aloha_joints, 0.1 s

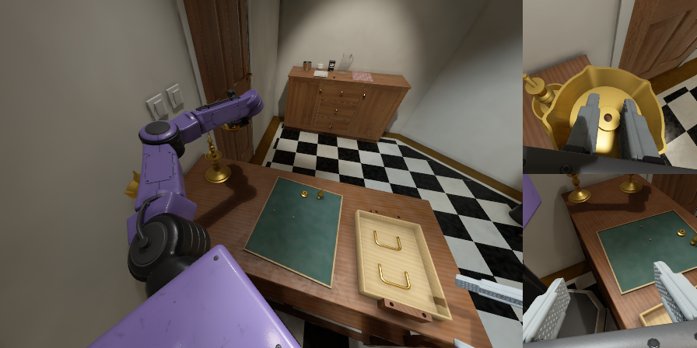R joints 145 77 41 126 -6 -71 123, 373 -141 370, -13 83 -55, 97 21 9, 94. L joints 111 75 67 75 18 106 52, 505 700 300, 1 70 -72, 100 -7 -6, 25. Torso joints 817. Base. Head 48 46. Camera 105 61 733, 46 51 -72, 74 -67 0
[1.935, 1.308, 1.163, 1.313, 0.310, 1.857, 0.904, 0.27, 2.533, 1.338, 0.716, 2.193, -0.106, -1.234, 2.141, 1.00, 0.817, 0.000, 0.000, 0.000, 0.833, 0.807]

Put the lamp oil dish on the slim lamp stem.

[1.910, 1.257, 1.142, 1.211, 0.271, 1.832, 1.021, 0.00, 2.535, 1.342, 0.716, 2.194, -0.106, -1.238, 2.144, 1.00, 0.816, 0.000, 0.000, 0.000, 0.832, 0.807]
